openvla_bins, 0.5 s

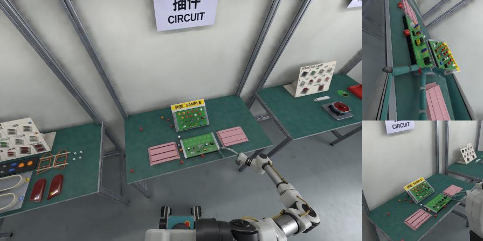R 315 227 1175, -76 -31 57, 42 -91 6, 8, tips 0 -18 199, 1 0 197, -10 8 199. Base. Camera 1881, -1 -58 -81

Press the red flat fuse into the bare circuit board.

130 114 114 94 144 120 0 128 128 128 128 128 128 127 127 128 128 128 128
